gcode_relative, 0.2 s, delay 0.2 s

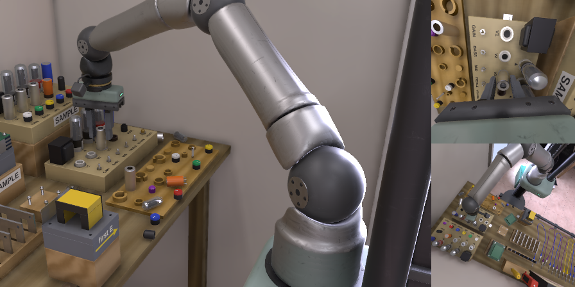R 624 -284 83, 0 0 -100, 98 17 0, 31. Camera -54 745 660, 31 -84 -44, -93 -36 3

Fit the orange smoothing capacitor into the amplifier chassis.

G91 G1 X-0.2 Y-0.2 Z10.5
